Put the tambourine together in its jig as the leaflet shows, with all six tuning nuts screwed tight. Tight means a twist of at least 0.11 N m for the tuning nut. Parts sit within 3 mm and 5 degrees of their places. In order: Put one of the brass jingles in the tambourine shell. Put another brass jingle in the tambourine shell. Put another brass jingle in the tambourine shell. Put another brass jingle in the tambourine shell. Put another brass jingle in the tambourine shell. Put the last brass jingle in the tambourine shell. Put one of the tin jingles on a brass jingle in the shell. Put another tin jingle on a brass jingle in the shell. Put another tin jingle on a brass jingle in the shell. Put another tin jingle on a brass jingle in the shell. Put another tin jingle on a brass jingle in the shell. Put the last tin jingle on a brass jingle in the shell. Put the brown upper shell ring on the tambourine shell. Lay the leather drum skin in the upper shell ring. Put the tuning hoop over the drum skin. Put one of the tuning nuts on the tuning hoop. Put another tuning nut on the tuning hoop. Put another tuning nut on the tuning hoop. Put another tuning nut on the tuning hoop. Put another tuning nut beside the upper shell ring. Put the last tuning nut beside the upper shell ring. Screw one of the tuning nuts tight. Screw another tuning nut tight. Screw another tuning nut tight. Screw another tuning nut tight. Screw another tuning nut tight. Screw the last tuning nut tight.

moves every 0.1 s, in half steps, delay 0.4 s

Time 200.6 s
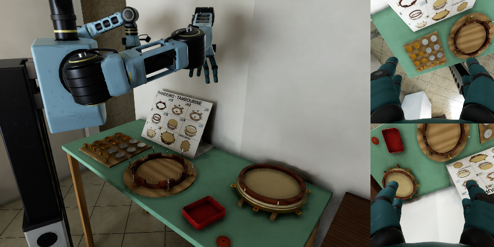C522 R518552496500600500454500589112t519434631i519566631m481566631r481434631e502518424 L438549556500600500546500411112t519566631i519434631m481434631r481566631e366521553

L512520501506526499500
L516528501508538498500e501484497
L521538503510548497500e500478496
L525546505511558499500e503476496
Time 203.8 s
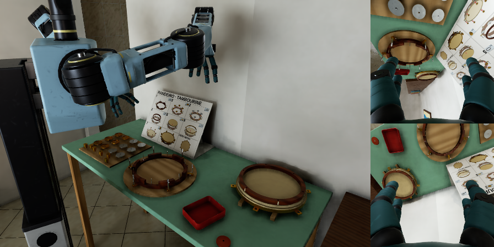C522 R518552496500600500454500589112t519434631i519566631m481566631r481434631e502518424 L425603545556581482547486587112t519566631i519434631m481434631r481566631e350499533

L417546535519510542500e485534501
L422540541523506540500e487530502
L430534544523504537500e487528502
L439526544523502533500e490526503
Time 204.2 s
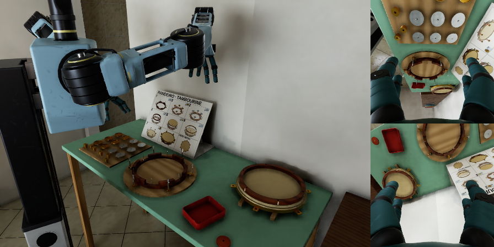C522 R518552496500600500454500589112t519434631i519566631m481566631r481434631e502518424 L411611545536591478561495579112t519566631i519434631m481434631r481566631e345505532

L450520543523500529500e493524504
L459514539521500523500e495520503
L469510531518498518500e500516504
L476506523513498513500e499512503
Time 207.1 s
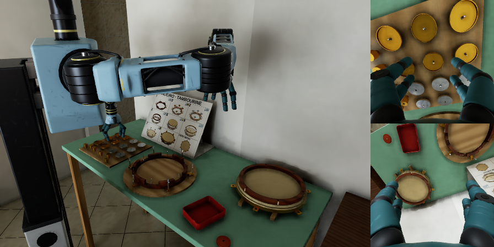C522 R532570466500600501454500589112t519434631i519566631m481566631r481434631e515526393 L401649563500600499583501556062t519538631i519460631m481460632r481540631e358531550

Lt500493498i500507498m500507498r500493498
Lt500499499i500502499m500502499r500498499
Lt500495499i500508498m500508498r500493498
R499498494 Lt500502501i500499501m500499501r500501501
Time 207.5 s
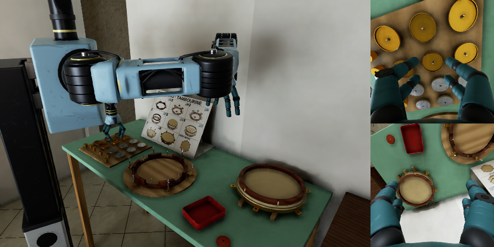C522 R534573462500600500454500589112t519434631i519566631m481566631r481434631e515528388 L401649563500600499583500555044t519530631i519470632m481470632r481530632e359532550

Li500499501m500499501r500501501
L499500498
hold
R500500496
hold
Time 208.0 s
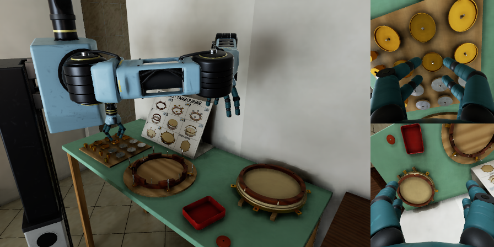C522 R534573462500600500454500589112t519434631i519566631m481566631r481434631e515528388 L401649563500600500583500555035t519526630i519475630m481475630r481526630e359532550

hold
L499514498
L499528498
L499540498
L498542496
L498530496
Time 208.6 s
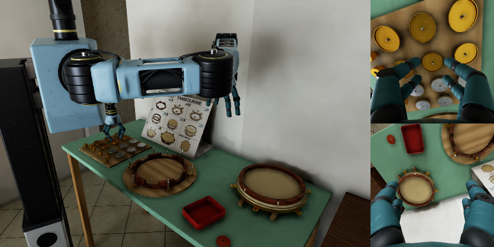C522 R534573462500600500454500589112t519434631i519566631m481566631r481434631e515528388 L401650563500600500583500556039t519528631i519472631m481472631r481528631e359532550

L498516496502500499500
hold
hold
L499500498
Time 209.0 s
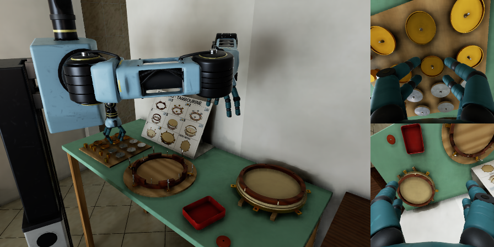C522 R534573462500600500454500589112t519434631i519566631m481566631r481434631e515528388 L401655563500600499583500555039t519528631i519472631m481472631r481528631e362535551

hold
Lt500495500i500506500m500506500r500494500
hold
Lt500495500
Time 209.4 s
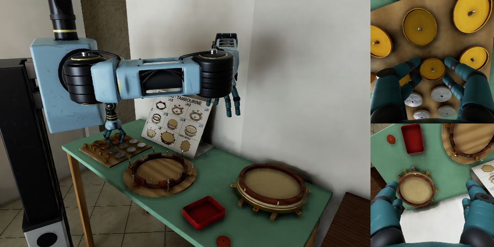C522 R534573462500600500454500589112t519434631i519566631m481566631r481434631e515528388 L401657563500600500583500555039t519528631i519472631m481472631r481528631e363536552

Lt500495500i500506500m500506500r500494500
Lt500499500i500501500m500503500r500499500
Lt500496499i500507498m500507498r500493498
Lt500492497i500513495m500513495r500487495
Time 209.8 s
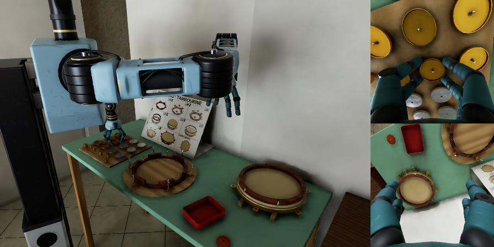C522 R534573462500600500454500589112t519434631i519566631m481566631r481434631e515528388 L401657563500600500583500555031t519524631i519476631m481477631r481524631e363536552

Lt500488496i500518493m500518493r500482493
L499494498i500517494m500516494r500483494
L498476496
L500450496t500490497
L504416494500502500500
L514394488
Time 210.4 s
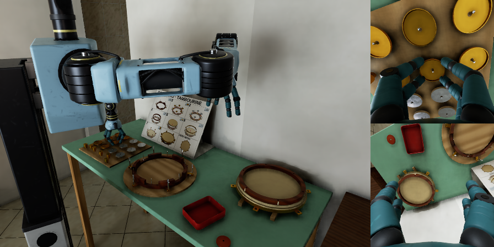C522 R534573462500600500454500589112t519434631i519566631m481566631r481434631e515528388 L401657563500600500583500555026t519522631i519479631m481480631r481521631e363536552

L543404469500506500500
L575430449500508500500
L603460433500510500500
L619480424500510500500
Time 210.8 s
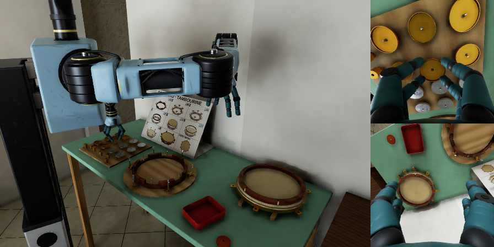C522 R534573462500600500454500589112t519434631i519566631m481566631r481434631e515528388 L401649563500600500583500555026t519522631i519479631m481480631r481521631e360533550

L621490421500510500500
L622496418500510500500
L622496418500510500500
L624496417499510498500e605562526
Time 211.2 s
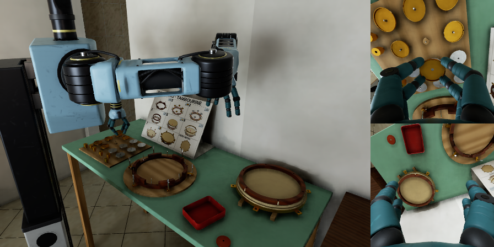C522 R534573462500600500454500589112t519434631i519566631m481566631r481434631e515528388 L412639556500600500586500552026t519521631i519479631m481480631r481521631e357529549

R498498496 L624496417499508498500
L624498417499510498500
L622498418500510500500
L622498418500510500500
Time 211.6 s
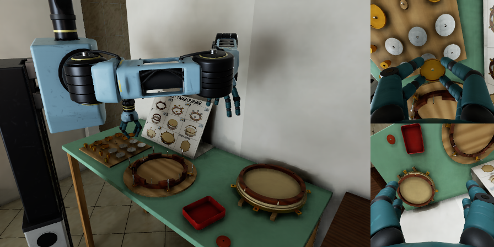C522 R534573462500600500454500589112t519434631i519566631m481566631r481434631e515528388 L431638544500600500588500547026t519521631i519479631m481480631r481521631e368538554

L622496418501510497500
L624496417501510497500
L623498415501510497500
L624498417499510498500
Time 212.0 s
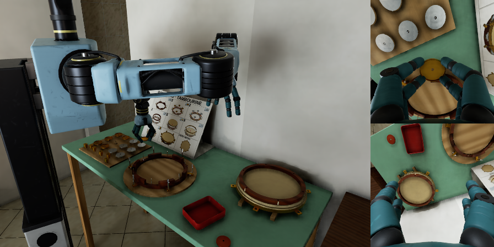C522 R534573462500600500454500589112t519434631i519566631m481566631r481434631e515528388 L450638532500600500590500543026t519522631i519479631m481480630r481521631e385547556

L622498418500510500500e629526446
L622498418499510498500
L622498418501508497500
L617504421501508497500
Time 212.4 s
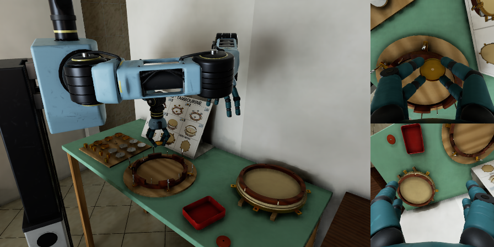C522 R534573462500600500454500589112t519434631i519566631m481566631r481434631e515528388 L470638519500600500592500538026t520522631i519479631m481480630r481521631e404554553

L595530434501508497500t499490497i501516495m501513496r501484495
L566554453
L537552475i501516495m501513496r501484495
Li501517494m501514496r501485495
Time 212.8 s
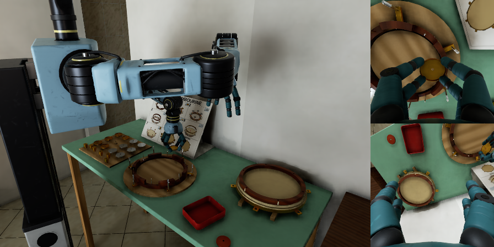C522 R534573462500600500454500589112t519434631i519566631m481566631r481434631e515528388 L489639507500600500594501534026t520522631i519479631m481481630r481521631e423558545

Li501517494m501514495r501485495
hold
Li501517494m501514495r501485495
Li501517494m501514495r501485495
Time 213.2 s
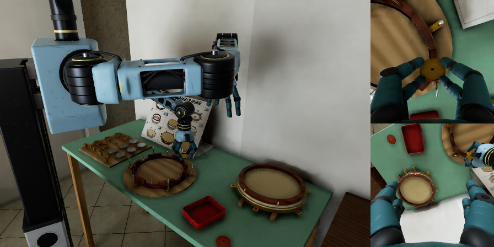C522 R534573461500600500454500589112t519434631i519566631m481566631r481434631e515528388 L500645500499600500595501531027t520521631i519478631m481480631r481520631e435562533

L497500499i501517494m501514495r501485495
Li501517494m501514495r501485495
L496500500i501517494m502514495r501485495
L495500503t498490497i502517494m502514495r502485495
Li502517494m502514495r502485495
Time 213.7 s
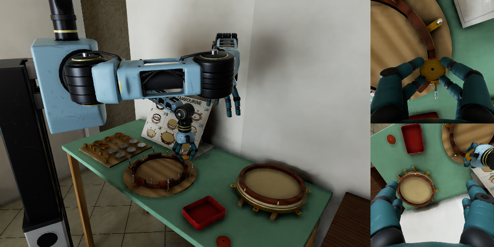C522 R534573462500600500454500589112t519434631i519566631m481566631r481434631e515528388 L500646500500600500595500531027t520521631i519478631m481481631r481520631e436563532

L496500502i502517494m502514495r502485495
Li502517494m502514495r502485495
Li502517494m502514495r502485495
Li502517494m502514495r502485495
Li502517494m502514495r502485495
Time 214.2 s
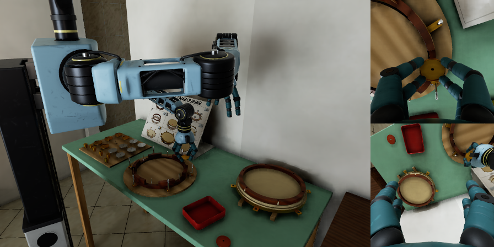C522 R534573462500600500454500589112t519434631i519566631m481566631r481434631e515528388 L500646500500600500595500531027t519522631i519478631m481480631r481520631e435563532

L497500499i502517494m502514495r502485495
L500502500i502517494m502514495r502485495
L500506500i502517494m502514495r502485495
L500510500i502517494m502514495r502485495
L498512501i502517494m502514495r502485495
L498514501i502517494m502514495r502485495
L497514499i502517494m502514495r502485495
L497514499i502517494m502514495r502485495
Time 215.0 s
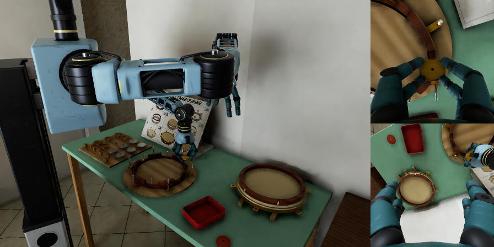C522 R534573462500600500454500589112t519434631i519566631m481566631r481434631e515528388 L500647500500600500595500531027t519522631i519478631m481480631r481520631e436563532

L497514499i502517494m502514495r502485495
L497514499i502517494m502514495r502485495
L497514499i502517494m502514495r502485495
L497516499i502517494m502514495r502485495
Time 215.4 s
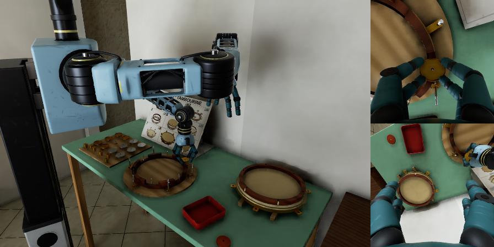C522 R534573462500600500454500589112t519434631i519566631m481566631r481434631e515528388 L500649500500600500595500531027t519522631i519478631m481480631r481520631e436564531

L498516501i502517494m502514495r502485495
L498516501i502517494m502514495r502485495
L497514499i502517494m502514495r502485495
L497514499i502517494m502514495r502485495
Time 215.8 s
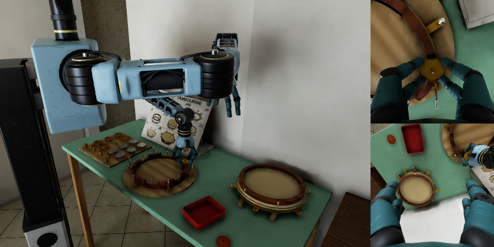C522 R534573462500600500454500589112t519434631i519566631m481566631r481434631e515528388 L500652500500600500595500531027t519522631i519478631m481480631r481520631e436565530

L497512499i502517494m502514495r502485495
Li502517494m502514496r502485495
Li502517494m502514496r502485495
Li502517494m502514495r502485495
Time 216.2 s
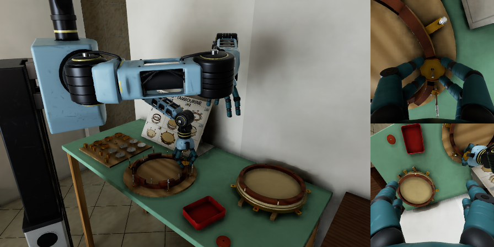C522 R534573462500600500454500589112t519434631i519566631m481566631r481434631e515528388 L500655500500600500595500531027t519522631i519478631m481480631r481520631e436567529

Li502517494m502514495r502485495
Li502517494m502514495r502485495
Li502517494m502514495r502485495
Lt500495499i501509498m501507498r501492498
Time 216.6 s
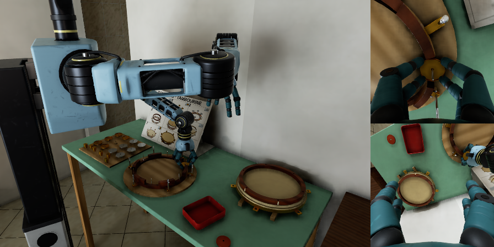C522 R534573462500600500454500589112t519434631i519566631m481566631r481434631e515528388 L500656500500600500595500531027t519522631i519478631m481480631r481521631e436567528

Lt500499500i500499500m500499500r500501500
Lt500502500i500498500m500498500r500502500
Lt500504500i500496500m500496500r500504500
Lt499506500i500495500m500493500r500506500
L497498499t499506500i500495500m500493500r500506500
Lt500503500i500495500m500495500r500504500
Li500495500m500498500
L498480501t500499500i500499500
L500446500
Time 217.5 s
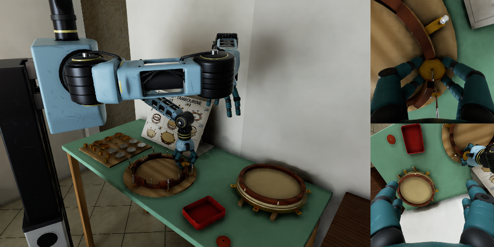C522 R534573462500600500454500589112t519434631i519566631m481566631r481434631e515528388 L500656500500600500595500531034t519525631i519475631m481476631r481525631e436567528

L487414505
L466396513i500501500
L434410529501498502500
L403438542501496502500
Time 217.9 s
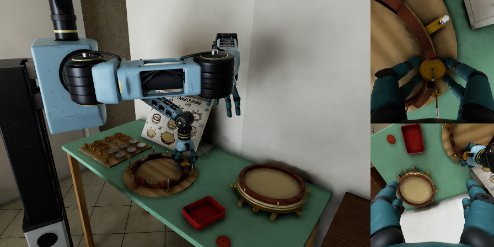C522 R534573462500600500454500589112t519434631i519566631m481566631r481434631e515528388 L500655500500600500595500531042t519529631i519470631m481472631r481528631e436567528

L381468553
L368488558499494503500
L362496559499494503500
L360500560499494503500
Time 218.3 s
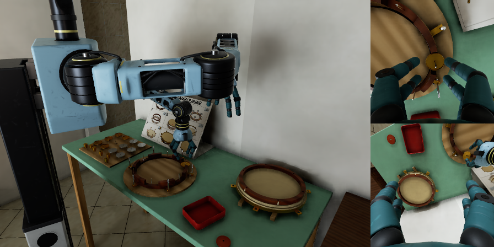C522 R534573461500600500454500589112t519434631i519566631m481566631r481434631e515528388 L496642502501600500595499531040t518528631i519471631m481472631r481528631e432561537

L360500560499494503500
L358500560499494503500
L360500560499494503500
L358500560499494503500
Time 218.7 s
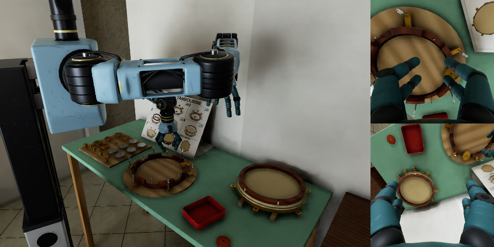C522 R534573462500600500454500589112t519434631i519566631m481566631r481434631e515528388 L478638510501600500594499533040t518528631i519471631m481472631r481528631e416558548

L360500560501494502500
L362498559501494502500
L363498558501494502500
L363498558501494502500
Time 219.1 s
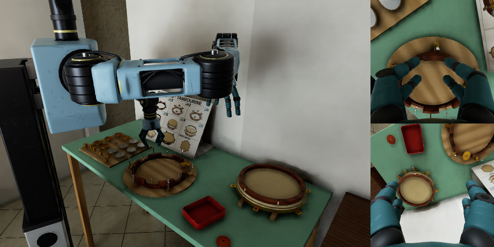C522 R534573462500600500454500589112t519434631i519566631m481566631r481434631e515528388 L457638520501600500593499536040t518528631i519471631m481472631r481528631e396552555

L363500558500494500500
L363498558500494500500
L362500559500494500500
L362498559501494502500e417432450
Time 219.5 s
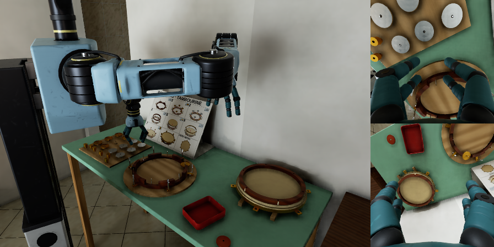C522 R534573462500600500454500589112t519434631i519566631m481566631r481434631e515528388 L436638530501600500592499539040t518528631i519471631m481472631r481528631e376544555

L364504560501494502500
L367512556501492502500
L389536547
L422564533
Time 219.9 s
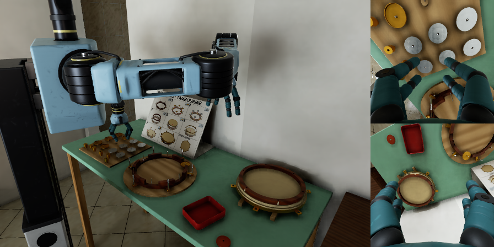C522 R534573462500600500454500589112t519434631i519566631m481566631r481434631e515528388 L415638539501600500591499542040t518528631i519471631m481472631r481528631e359532550

L457572517
L481554507500498500500
hold
hold
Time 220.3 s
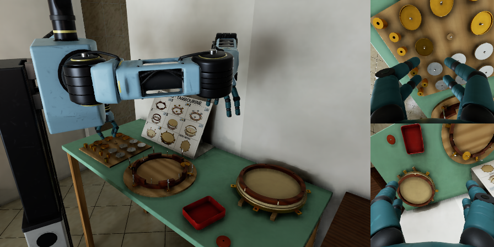C522 R534573462500600500454500589112t519434631i519566631m481566631r481434631e515528388 L395640548500600500589500545040t518528631i519471631m481472631r481528631e350523544

hold
hold
hold
hold
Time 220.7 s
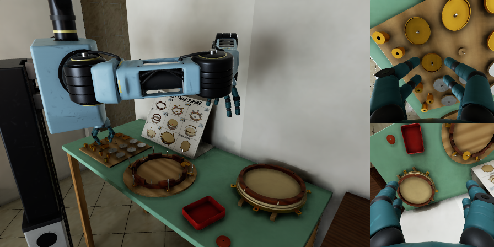C522 R534573462500600500454500589112t519434631i519566631m481566631r481434631e515528388 L390650550500600500589500546040t518528631i519471631m481472631r481528631e353527546

hold
L501498497
hold
hold
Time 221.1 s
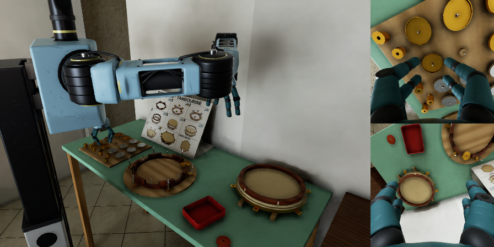C522 R534573462500600500454500589112t519434631i519566631m481566631r481434631e515528388 L390650550500600500588500547040t518528631i519471631m481472631r481528631e353527546

L501498497
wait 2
L500514496
L498528496
L498540496
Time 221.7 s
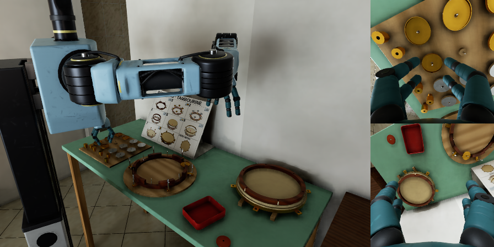C522 R534573462500600500454500589112t519434631i519566631m481566631r481434631e515528388 L390650550500600500588500547040t518528631i519471631m481472631r481528631e353527546

L499542498
L501530497
hold
hold
hold
